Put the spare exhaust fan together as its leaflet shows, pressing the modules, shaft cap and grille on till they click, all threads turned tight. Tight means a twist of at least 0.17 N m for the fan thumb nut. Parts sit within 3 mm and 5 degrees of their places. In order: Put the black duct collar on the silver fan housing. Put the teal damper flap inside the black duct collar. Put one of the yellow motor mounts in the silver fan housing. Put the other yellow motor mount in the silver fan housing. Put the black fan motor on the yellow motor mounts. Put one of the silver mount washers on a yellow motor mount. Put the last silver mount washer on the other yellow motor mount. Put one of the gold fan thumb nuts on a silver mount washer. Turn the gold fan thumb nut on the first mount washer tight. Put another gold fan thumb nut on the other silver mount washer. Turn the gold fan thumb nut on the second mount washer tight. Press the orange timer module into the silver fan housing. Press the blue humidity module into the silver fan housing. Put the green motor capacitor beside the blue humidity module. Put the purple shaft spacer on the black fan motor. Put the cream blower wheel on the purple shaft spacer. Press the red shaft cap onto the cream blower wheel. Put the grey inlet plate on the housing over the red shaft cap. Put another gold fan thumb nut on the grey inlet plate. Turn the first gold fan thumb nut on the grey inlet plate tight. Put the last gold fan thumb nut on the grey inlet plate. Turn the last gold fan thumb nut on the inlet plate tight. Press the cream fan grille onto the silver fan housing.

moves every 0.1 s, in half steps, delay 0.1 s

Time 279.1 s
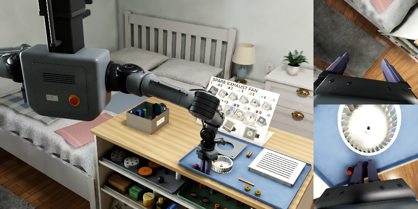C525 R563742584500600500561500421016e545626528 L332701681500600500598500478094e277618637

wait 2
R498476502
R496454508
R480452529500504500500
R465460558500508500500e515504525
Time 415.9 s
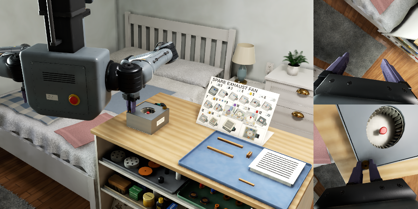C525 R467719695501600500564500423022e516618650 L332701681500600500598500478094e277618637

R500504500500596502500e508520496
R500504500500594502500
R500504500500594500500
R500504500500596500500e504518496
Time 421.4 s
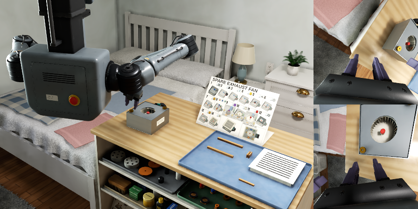C525 R468704682486593535591526468042e536602632 L420704690530593522594474479043e327619683

R498498496502482502500 L526500503502500496500
R498498498502490502500 L514498503
hold
hold
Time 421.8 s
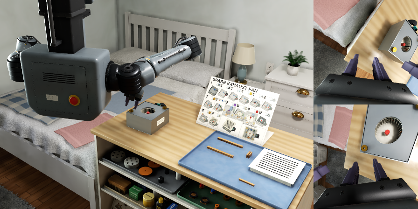C525 R468703681481592535594527480042e539603628 L425704691532592523594472479043e332620684

hold
B501500499
B503501495
B506503490
B509504484
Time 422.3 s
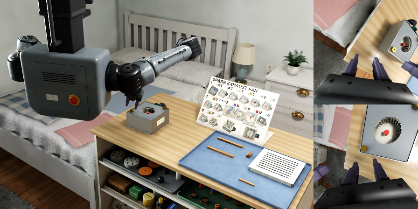C525 R469704681481592535594527478042e540603628 L426704691532592523594472478043e333620685

B513506478
B516508473
B518509468
B521510463
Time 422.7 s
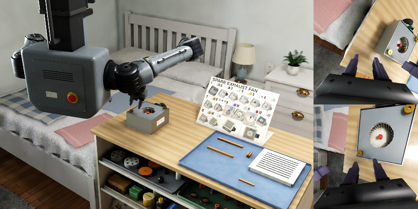C525 R475704684484592537591528470042e542603624 L433704698534592520591472470043e341620700

B525511458
B528512453
B530513448
B532514444
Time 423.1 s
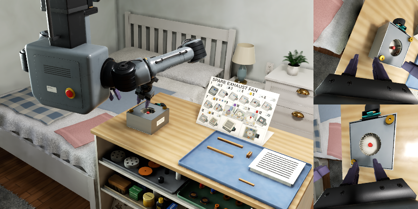C525 R486703687489592538587528460042e544603620 L446704705536592516587472459043e351620716

B534515440
B537516437
B539517433
B541518429
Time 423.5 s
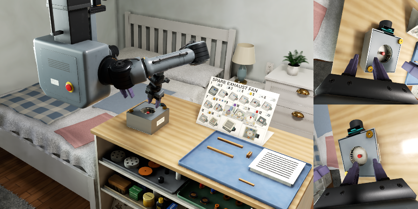C525 R502704687496592540578528444042e547603612 L466704714539592508578472444043e375620741

B543518427
B545519424
B546519422
B547520420
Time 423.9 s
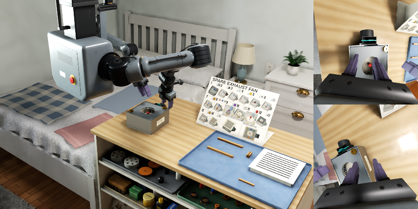C525 R521704685505592540563528428042e548603601 L492704719539592499563472428043e409620766

B548520418
B549520417
B549520416
B549520416
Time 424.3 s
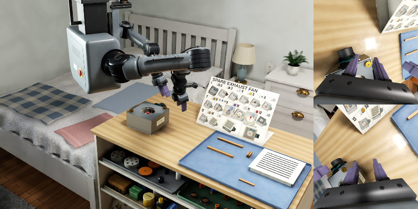C525 R542704677515592537543528414042e546603589 L522704717538592490543472414043e453620783

B549520415
B549520416
B549521416
B549521417
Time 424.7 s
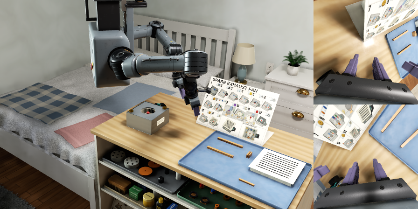C525 R562704662525592531516528405042e539603575 L554704706533592479516472405043e513620789

B548520418
B547519420
B546519422
B545519424
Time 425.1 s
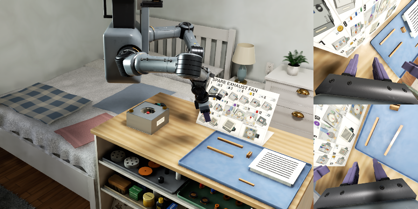C525 R573703647531592525495528404042e534603569 L576704692528592472495472404043e548620783

B543518427
B541517430
B539517433
B536516437
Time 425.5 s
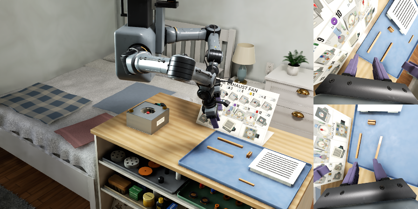C525 R582704630536592517474527407042e526603562 L594704673521592467474472407043e588620768

B534515441
B532514444
B530513449
B527512453
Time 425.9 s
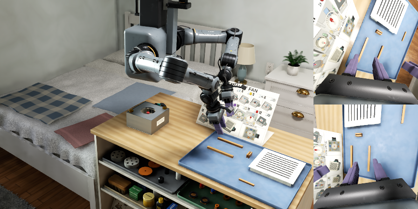C525 R585703615538592510458528414042e518603558 L605704655515592463458472414043e617620749

B524511458
B521510463
B518509468
B515508473
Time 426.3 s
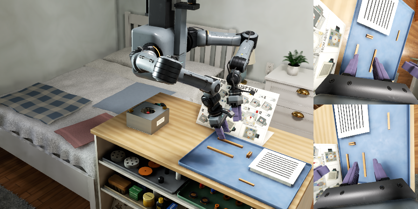C525 R586703604539592506448527419042e512603556 L611704641510592462447472420043e636620732

B513506479
B510504484
B506503490
B502502495
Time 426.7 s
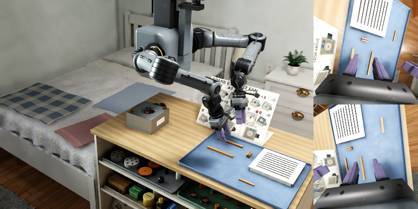C525 R587703599540592503443527423042e508603555 L613703634508592461443472423043e645620722

hold
hold
hold
hold
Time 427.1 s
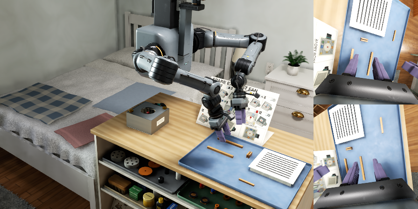C525 R586704599540592503442527423042e508603556 L613704634508592461442472423043e645620722

hold
R512506495 L512506495
R527512487 L527512487
R549522477 L549522477
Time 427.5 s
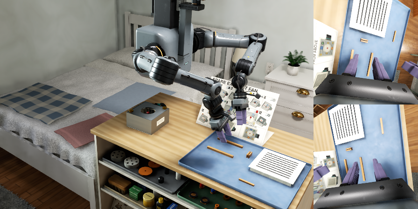C525 R588705598540592503442527423042e509603556 L615705633508592461442472423043e645620722

R568530466 L568530466
R580536460e551520515 L580536460
R584538459e561522521 L586538459
R586538459 L586540459
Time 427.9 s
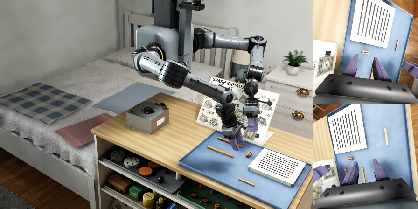C525 R603711590539592503442527423042e518607558 L630712626507592461442472423043e645624720

R586538459 L586538459
R584538459500502500500 L586538459500502500500
R584538459 L586538459
R586538459 L586538459
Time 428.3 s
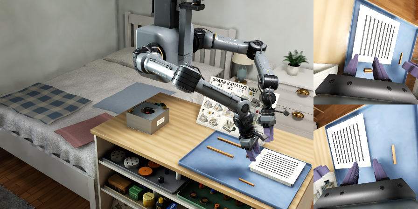C525 R622720581539592503442527423042e531615564 L649720616507592462442472424043e643628714

R582538459 L582538459
R566530468 L566530468
R545520477 L545520477500500498500
R523510487 L523510487
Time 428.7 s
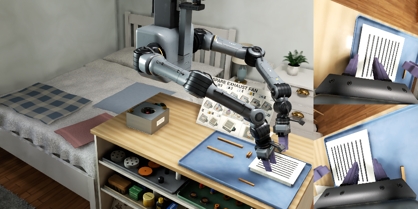C525 R639728573539592503442527423042e546626575 L666728608507592462442473424043e637634699

R508504496
hold
hold
hold
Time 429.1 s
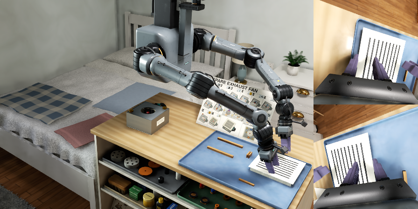C525 R640728572539592503442527423042e547627576 L667728607507592462441473424043e636635698

hold
R500504500 L502506500
R500510500 L504512500
R500518500 L502518500
R502524500 L504522498
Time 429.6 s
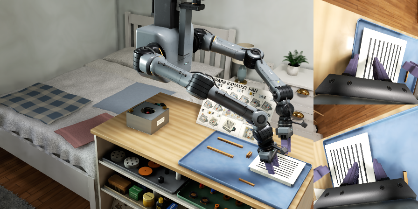C525 R640730572539592503442527424042e548628577 L667731607507592462442473424043e636636697

R504526502500502498500 L500524496
R504524504 L498524496
R502518502 L496520496
R502514504 L498514496498500500500
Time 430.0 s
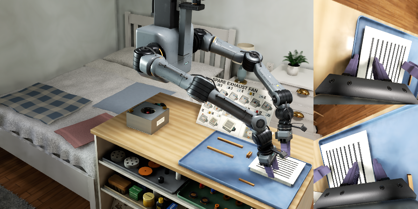C525 R641736573540592503441528424042e549632579 L667736607507592462442473424043e634639695

R504508504 L498508496
R506502504 L498504496
R504500504 L494500494
R504500506 L494500494
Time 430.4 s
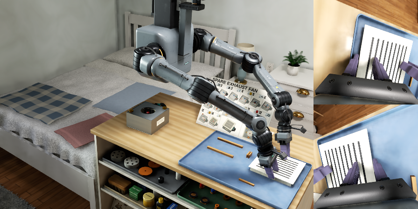C525 R642737574540592503441528424042e549633580 L667737606507592461441472424043e633640694

L494500496
R504500506 L494500494
hold
hold
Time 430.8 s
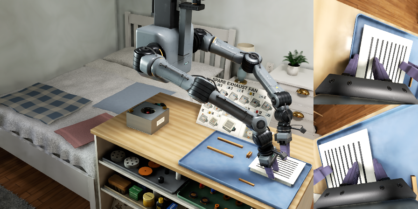C525 R642737574540592502441527424043e550633580 L667737606508592461442473424044e633640694

R504494506 L494494496
R504484508 L494484496
R502468508500500500500e498470492 L494468496
R497456510500502500500e493458484 L490456497500504500500e513466513
